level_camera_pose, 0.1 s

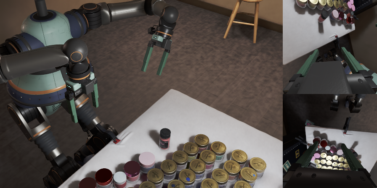R -180 682 711, 0 100 0, 63 0 78, 80. L 42 729 995, -31 81 -50, -70 -55 -46, 80. Camera 951, 0 65 76, 100 0 0
R455670428500600500563500578080 L511682499469581450430445454080

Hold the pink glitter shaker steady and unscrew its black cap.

L508684495470587461430452448080
